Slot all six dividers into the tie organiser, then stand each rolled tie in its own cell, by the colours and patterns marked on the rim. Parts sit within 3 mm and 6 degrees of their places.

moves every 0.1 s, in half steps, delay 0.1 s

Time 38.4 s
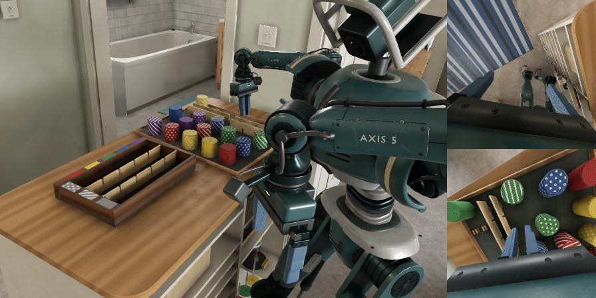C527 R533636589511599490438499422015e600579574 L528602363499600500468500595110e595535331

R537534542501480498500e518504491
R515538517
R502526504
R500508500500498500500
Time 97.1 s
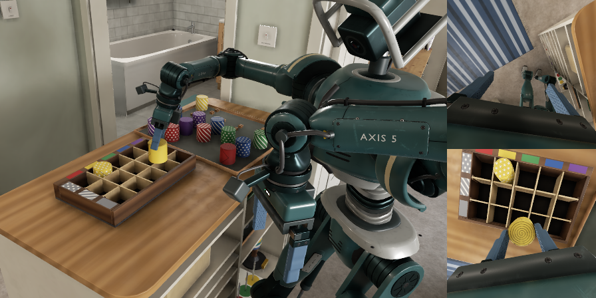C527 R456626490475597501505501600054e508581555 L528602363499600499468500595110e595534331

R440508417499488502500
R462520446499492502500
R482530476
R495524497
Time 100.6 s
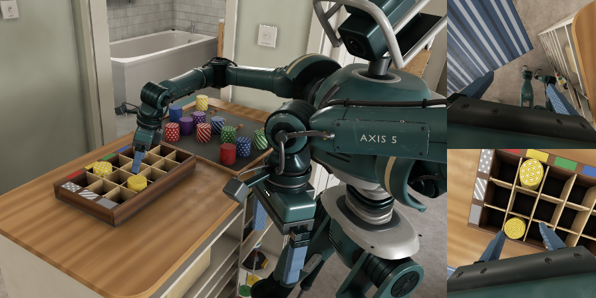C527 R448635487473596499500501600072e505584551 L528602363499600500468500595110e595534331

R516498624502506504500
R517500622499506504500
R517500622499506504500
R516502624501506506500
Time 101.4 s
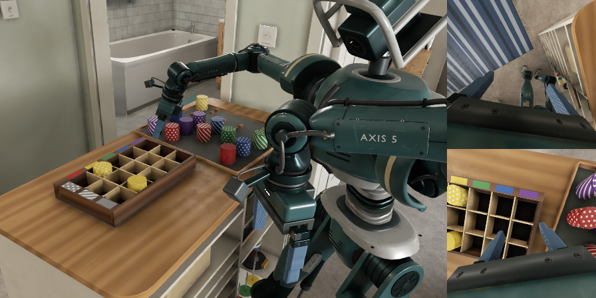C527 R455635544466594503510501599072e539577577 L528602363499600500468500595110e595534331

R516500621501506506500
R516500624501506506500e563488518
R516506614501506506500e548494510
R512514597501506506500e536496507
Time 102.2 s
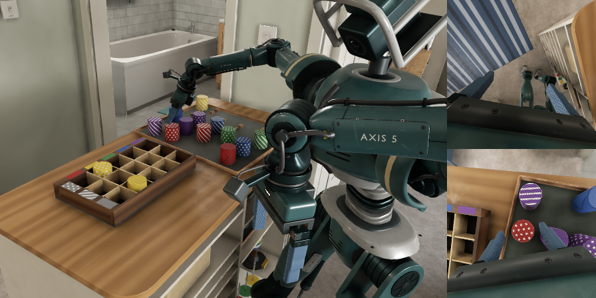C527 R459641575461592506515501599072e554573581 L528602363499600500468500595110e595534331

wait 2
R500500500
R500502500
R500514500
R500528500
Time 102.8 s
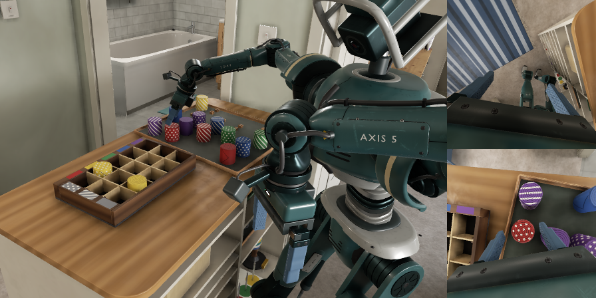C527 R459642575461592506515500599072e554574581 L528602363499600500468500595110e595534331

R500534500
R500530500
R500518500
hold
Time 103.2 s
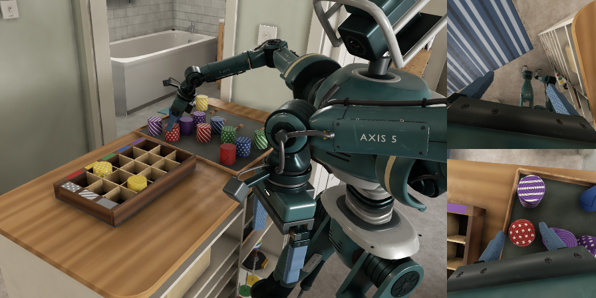C527 R459648575461592506515500599072e552574580 L528602363499600500468500595110e595534331

hold
R500500500500500500477
hold
hold
hold
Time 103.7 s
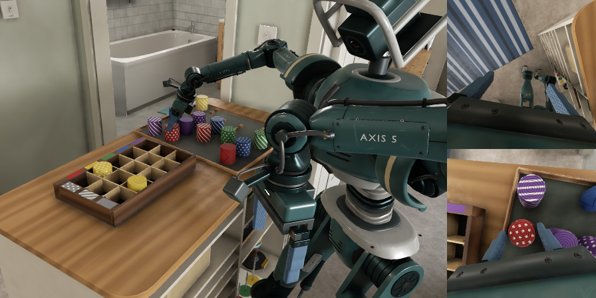C527 R459648575461592506515500599054e552574580 L528602363499600500468500595110e595534331

hold
hold
R500498500500500500494
hold
hold
R500500500
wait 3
R500480500
R500456500
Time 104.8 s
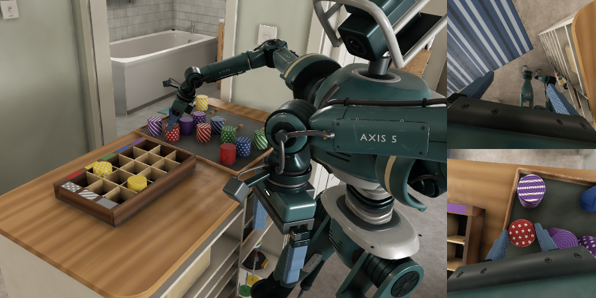C527 R459645575461592506515500599054e552574581 L528602363499600500468500595110e595534331

R500434500
R499422497
R491422482500498500500
R479432460500496500500
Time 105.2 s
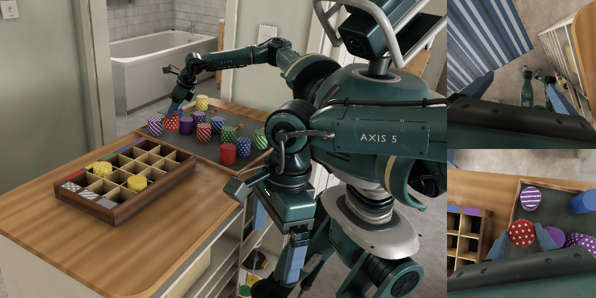C527 R458629573461592505515501599054e555573581 L528602363499600500468500595110e595534331

R461460428500492500500
R448486405500490500500
R443500395500490500500
R441500391500490500500
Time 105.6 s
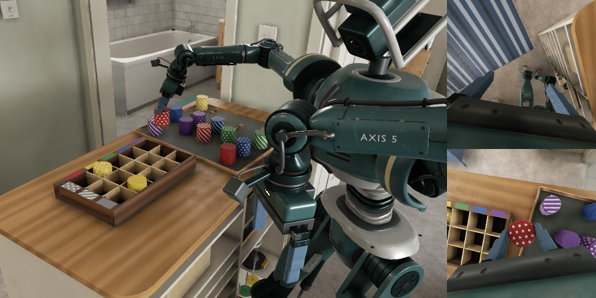C527 R449626555461592503509500600054e542576578 L528602363499600500468500595110e595534331

R442500392500488500500
R441500394500488500500
R443500395499490502500
R442500392499490502500e420512447
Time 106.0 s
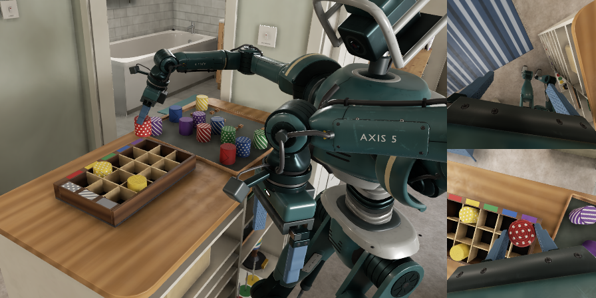C527 R435626529461592499499501600054e524580569 L528602363499600499468500595110e595534331

R443498395500488500500e423502442
R443498395500488500500e425502433
R444498393502488501500e427508425
R446500394499490502500
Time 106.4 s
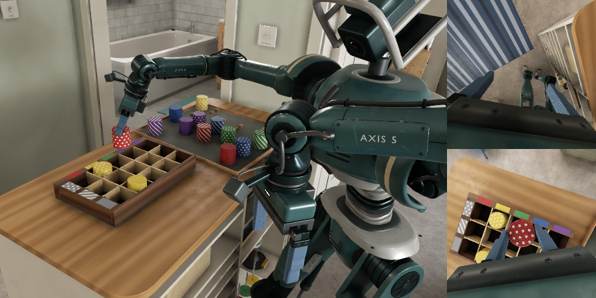C527 R424625509461592497492500600054e507581555 L528602363499600500468500595110e595534331

R444500393499490502500
R443500397500490500500
R446504401502488501500
R454510414501490503500
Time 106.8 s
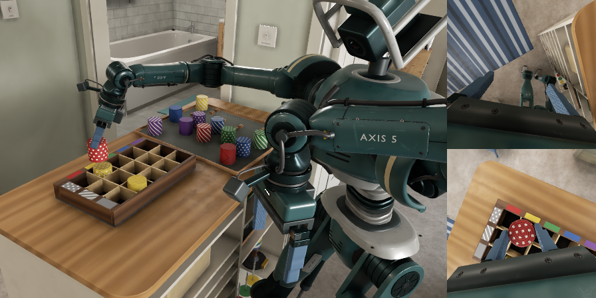C527 R413626486462592494484500599054e495582534 L528602363499600499468500595110e595535331

R472522445
R487528477499498502500
R495522497
hold
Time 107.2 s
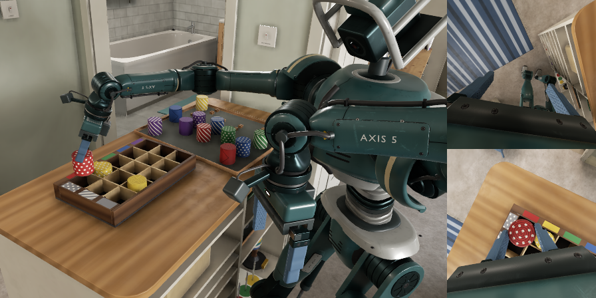C527 R409631479461592493481500598054e492584526 L528602363499600499468500595110e595535331

hold
hold
R500518500
R500538500501500498500
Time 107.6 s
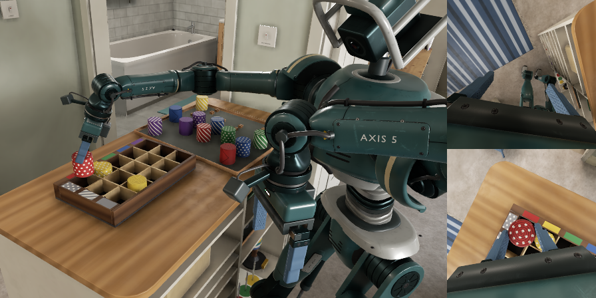C527 R409633479461592493481500598054e492585526 L528602363499600500468500595110e595535331

R500550500
R501552498
R501550498
R500544500
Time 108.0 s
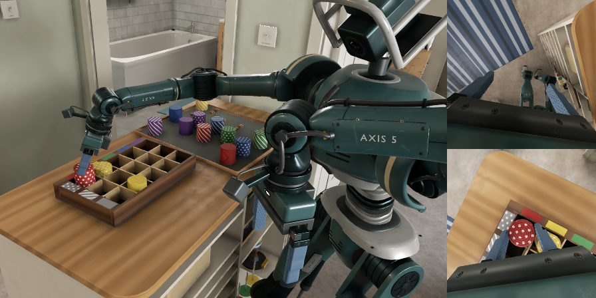C527 R409643479462592493481500598054e493589525 L528602363499600500468500595110e595535331

R500532500
R500520500
hold
hold
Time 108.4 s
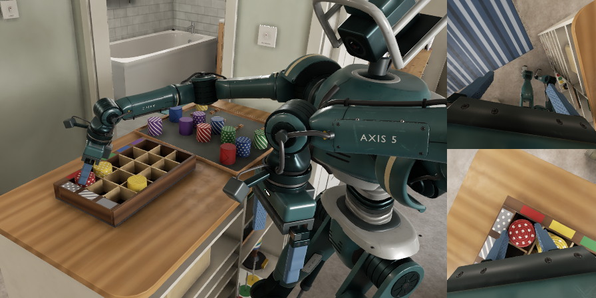C527 R409647479461592493481500598054e493591525 L528602363499600500468500595110e595535331

R500502500500500500510
R500502500500500500508
hold
hold
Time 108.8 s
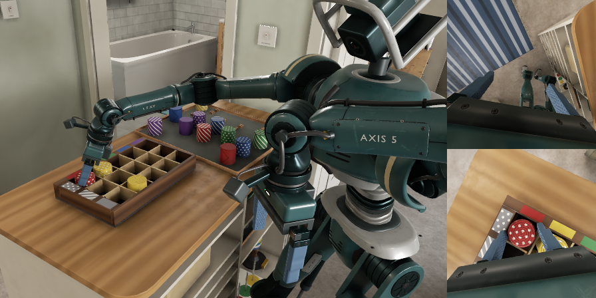C527 R409648479461592493481500598062e493591525 L528602363499600500468500595110e595535331

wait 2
R500476500
R505452503500498500510
R526438515501492498500
R553440528499482497500
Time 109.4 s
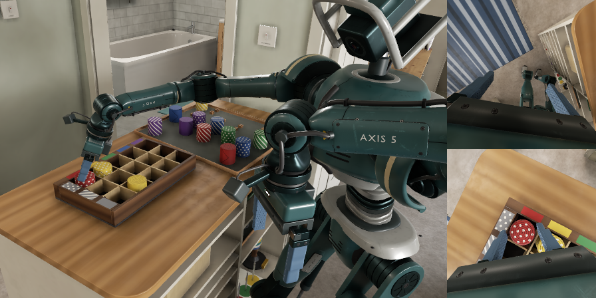C527 R411639480462592492479499598072e494588529 L528602363499600500468500595110e595535331

R583460545501472496500
R605486558501466496500
R617502563502462494500
R618504561502460494500
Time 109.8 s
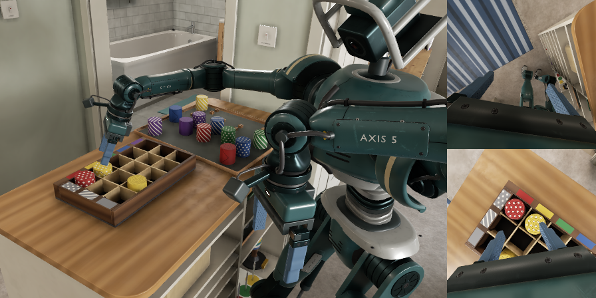C527 R431634491467593485457500590072e505586551 L528602363499600500468500595110e595535331

R618502561502460494500
R619502563503460495500
R619502563503460495500
R618500561502460494500
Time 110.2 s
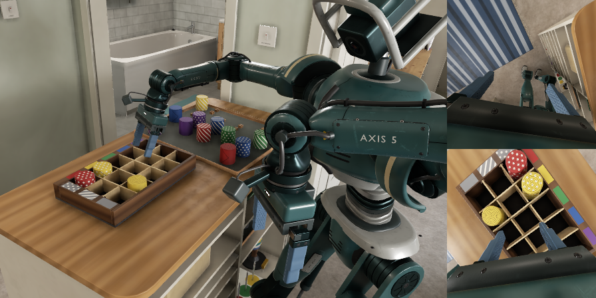C527 R453635503474594479435499576072e525582569 L528602363499600500468500595110e595535331

R617500563503460495500
R618502564503460495500
R618502564503460495500
R618502564503460495500e620462525
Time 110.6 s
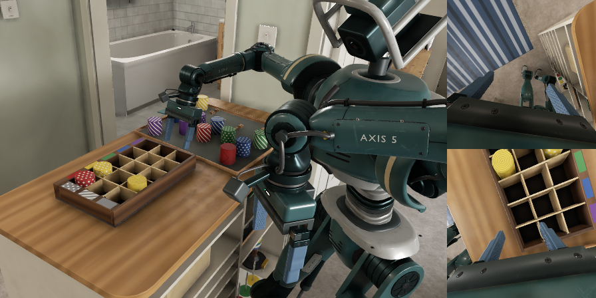C527 R478635517483595475416499555072e548573580 L528602363499600500468500595110e595535331

R618502564505460496500e621472513
R617502563505460496500
R610506561505464496500
R595514552502468497500
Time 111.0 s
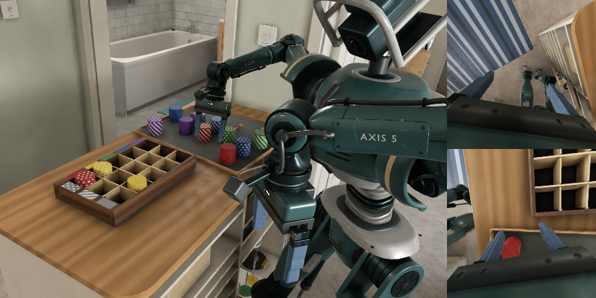C527 R502635531492596475404499528072e575567581 L528602363499600500468500595110e595534331

R562528534501480498500
R528536516501490498500
R507526504
hold
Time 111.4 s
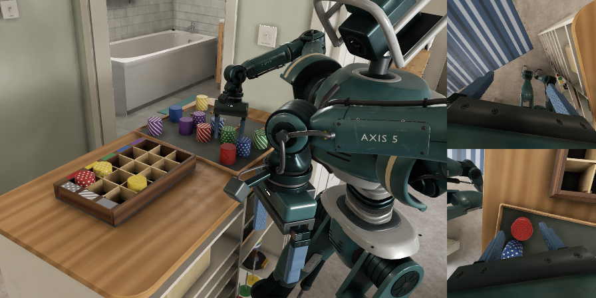C527 R513641537496597475401500515072e582564579 L528602363499600500468500595110e595534331

hold
hold
R502514504
R505528503
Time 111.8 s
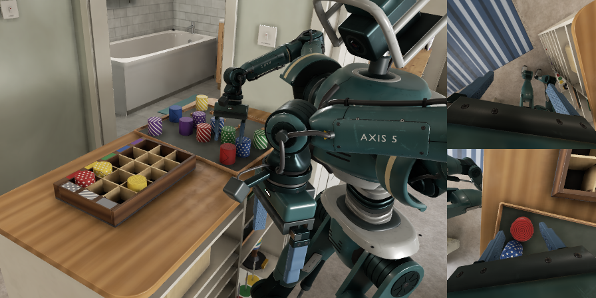C527 R513642537496597475401500516072e581564579 L528602363499600500468500595110e595534331

R503532502e492508502
R500528500
R500516500
R500506500
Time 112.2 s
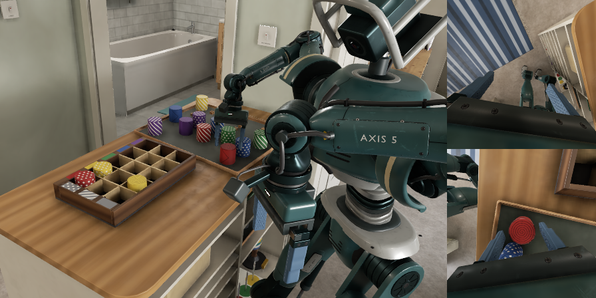C527 R514648537496597475401500516072e580565580 L528602363499600500468500595110e595535331

hold
R500500500500500500477
hold
hold
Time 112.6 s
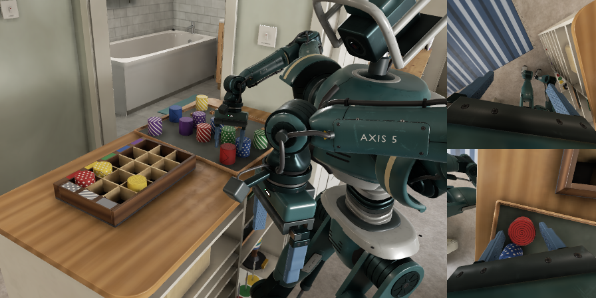C527 R514648537496597475401500516065e580565580 L528602363499600500468500595110e595535331

hold
hold
hold
R500500500500500500494
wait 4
R500476500
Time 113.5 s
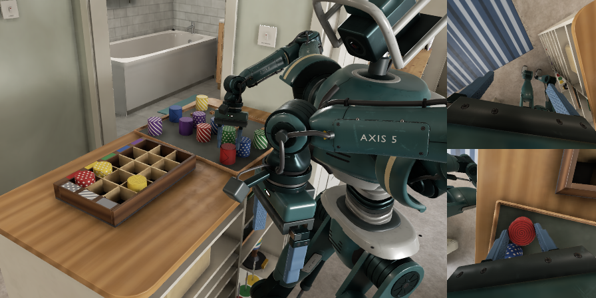C527 R514648537496597475401500516054e580565580 L528602363499600500468500595110e595535331

R500452500
R500430500
R496416495e522502496
R477424477e487512506
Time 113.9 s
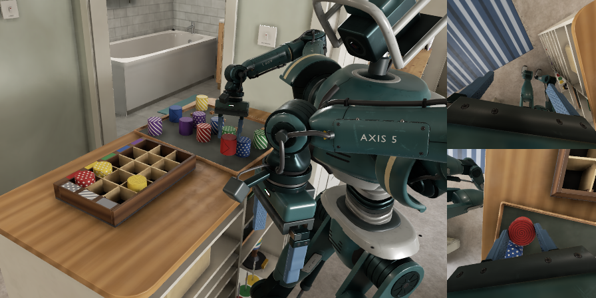C527 R513632537495597475401499516054e584564579 L528602363499600500468500595110e595534331

R453442455
R428468431
R413488414
R407500409
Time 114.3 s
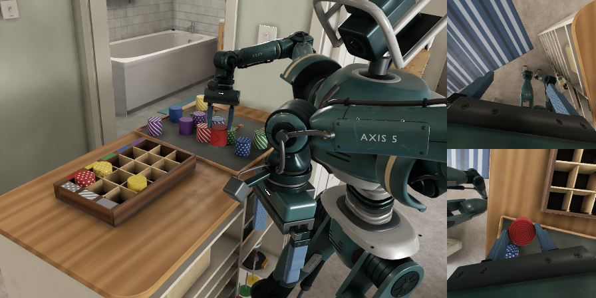C527 R500626523496597475401500516054e564568581 L528602363499600499468500595110e595534331

R405502408
R406500406
R410500409
R408500407
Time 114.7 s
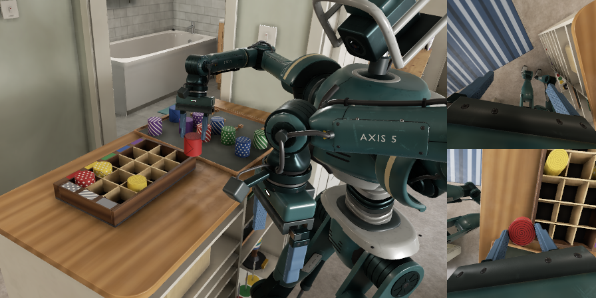C527 R478626501497597475401501516054e532579574 L528602363499600499468500595110e595534331

R407500409e384530425
R407500409
R408498410
R407500409
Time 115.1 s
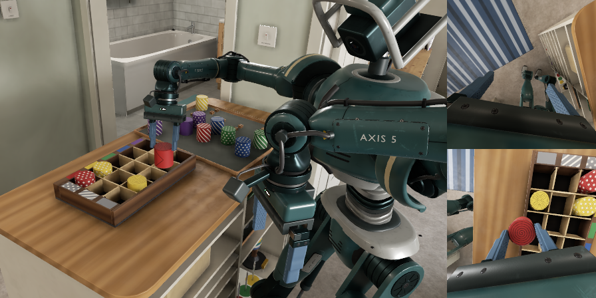C527 R461626483497597475401501516054e509585556 L528602363499600499468500595110e595534331

R406500411
R412502415
R421508424
R447522450
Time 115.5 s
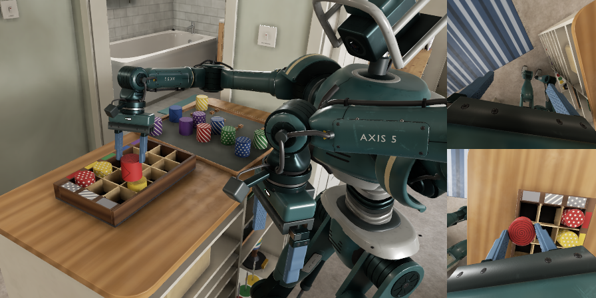C527 R443626465497597475401501516054e495586534 L528602363499600499468500595110e595534331

R474532478
R489524498
hold
hold
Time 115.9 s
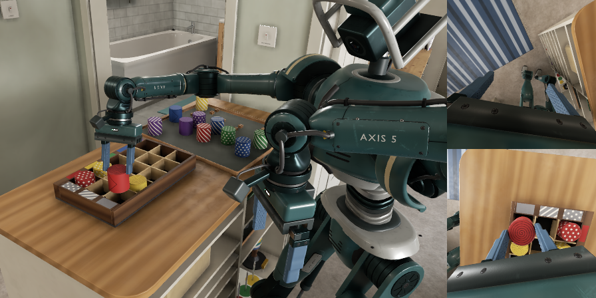C527 R439631462496597475401500516054e494588530 L528602363499600500468500595110e595534331

R500500500
R500504500
R500518500
R502536501
R502550501
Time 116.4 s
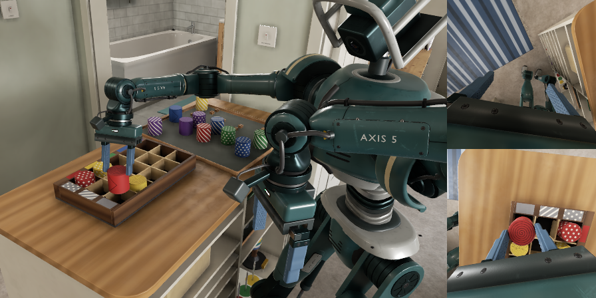C527 R439633462496597475401500516054e494589530 L528602363499600500468500595110e595534331

R500554500
R500550500
R501544498
R500532500
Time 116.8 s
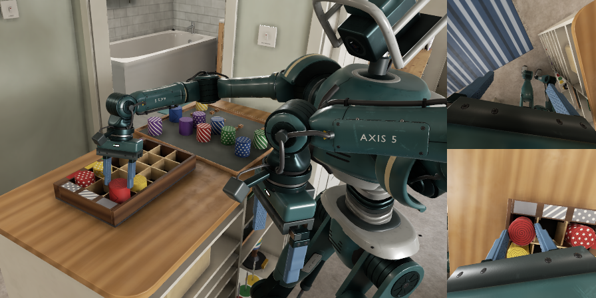C527 R439645462496597475401500516054e495594529 L528602363499600500468500595110e595534331

R500520500
hold
hold
R500504500500500500510
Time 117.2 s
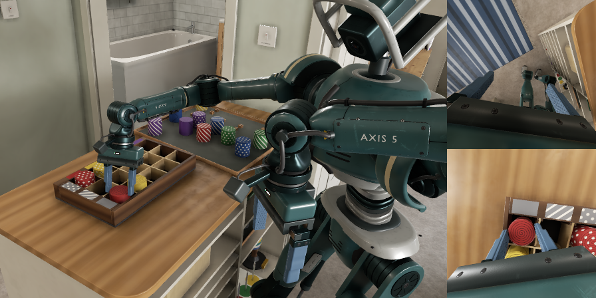C527 R439648462496597475401500516054e495595529 L528602363499600500468500595110e595534331

R500504500500500500508
hold
hold
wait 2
R500476500
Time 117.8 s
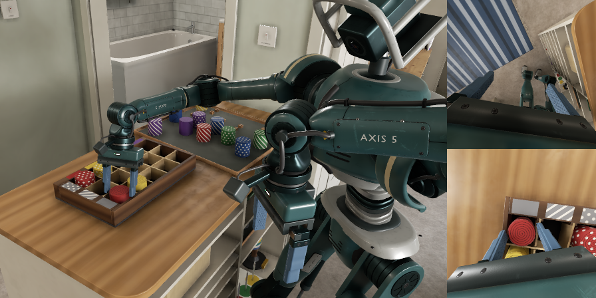C527 R439648462496597475401500516062e495595529 L528602363499600500468500595110e595534331

R500450500
R501426506500502500500
R501416517500506500510
R499416545500514500500
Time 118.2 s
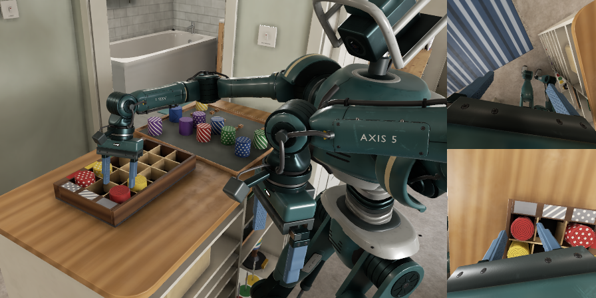C527 R439634463495597475402500518063e495589531 L528602363499600500468500595110e595534331

R501434575500524500500
R502462605500534500500
R502486624501540498500
R502498631499542497500
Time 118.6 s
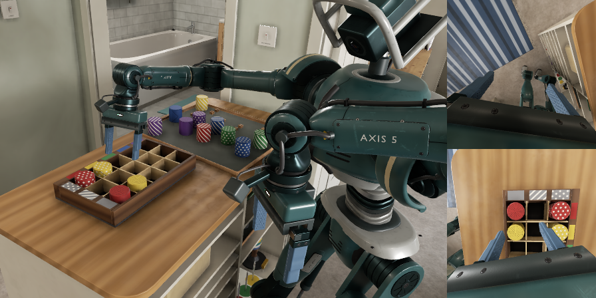C527 R439625484490597477408500540072e501585546 L528602363499600500468500595110e595535331

R503500629500542500500
R503500632500542500500
R503500629500540500500
R502500631500542500500
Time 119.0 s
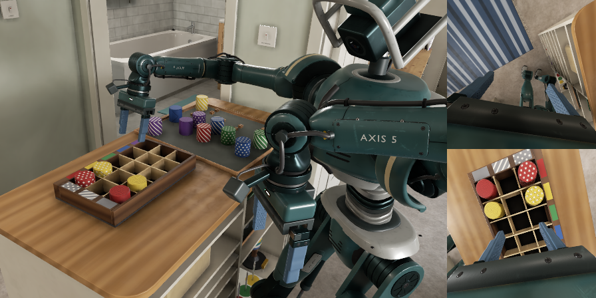C527 R440625509484597480423500563072e514583561 L528602363499600500468500595110e595535331

R503502629501542498500
R503500632501542498500
R503500629502542501500
R502500634502544501500
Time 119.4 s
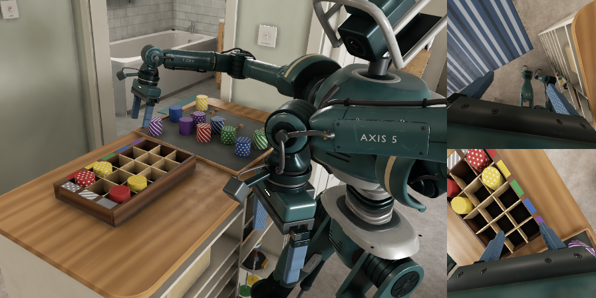C527 R440625540478597487449501586072e524581569 L528602363499600500468500595110e595535331

R502500634500542500500
R503502632500542500500
R506502629500542500500
R504512620503538499500
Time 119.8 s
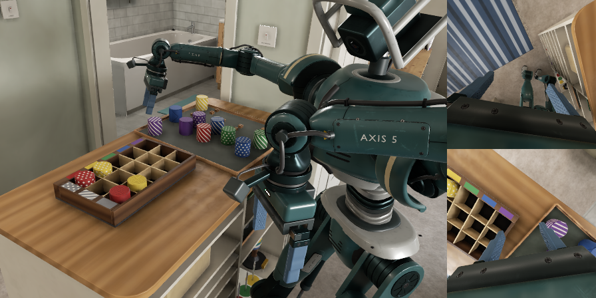C527 R440625569475597493479501598072e529580572 L528602363499600500468500595110e595535331

R503526610503534499500
R501550575502524501500
R501566542500514500500
R501562517
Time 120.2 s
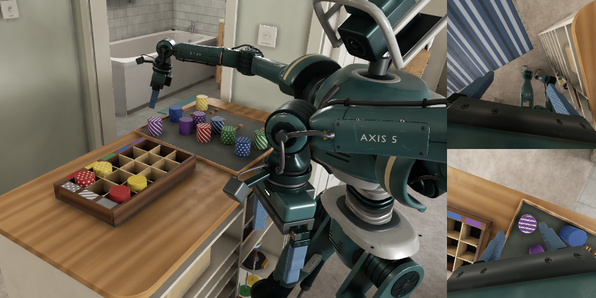C527 R441633586475597498497501600072e529581572 L528602363499600500468500595110e595535331

R499548504
R500526500502500501500
hold
hold
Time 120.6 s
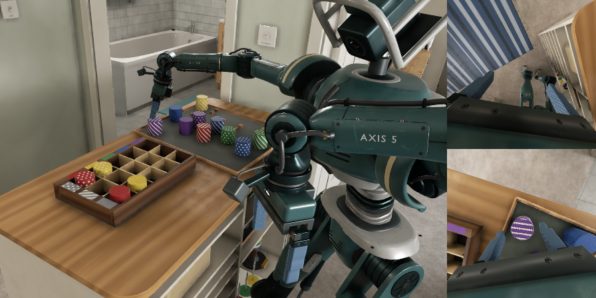C527 R441642587475597499498501600072e529582572 L528602363499600500468500595110e595534331

R500500500
R500504500
R501514498
R501528498e496500499
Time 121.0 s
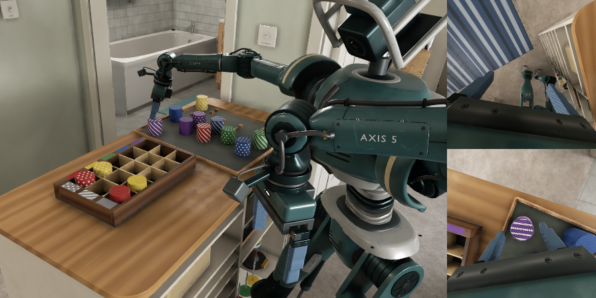C527 R441643587475597499498500600072e529583572 L528602363499600500468500595110e595534331

R498532499e495502497
R500528500e494504498
R503518499
R500506500
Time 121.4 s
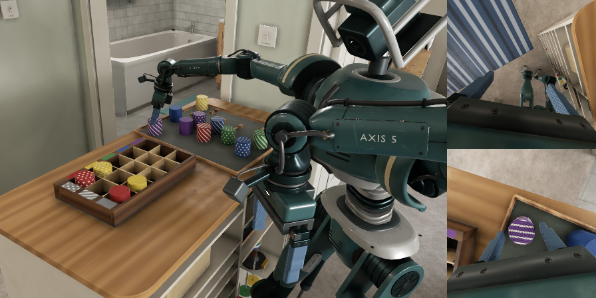C527 R441649587475597499498500600072e528583571 L528602363499600500468500595110e595534331

hold
R500500500500500500477
hold
hold
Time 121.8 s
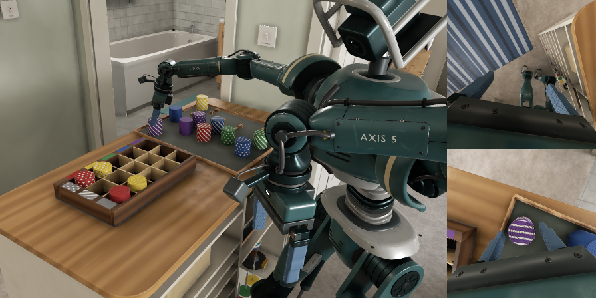C527 R441649587475597499499500600062e528583571 L528602363499600500468500595110e595534331

hold
hold
hold
R500500500500500500494
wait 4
R500478500
R500456500
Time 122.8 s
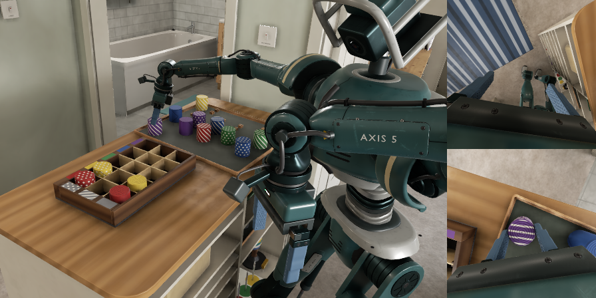C527 R441647587475597499498500600054e528583572 L528602363499600500468500595110e595534331

R500432500
R501418496
R505422474
R513436448500498500500
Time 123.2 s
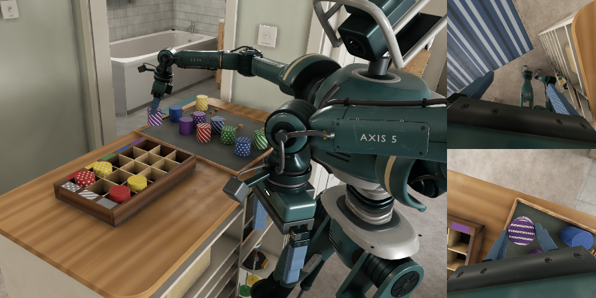C527 R441631585475597499498500600054e530580573 L528602363499600500468500595110e595534331

R524460417500496500500
R530486393500494500500
R533500382498494499500
R533502378498496499500
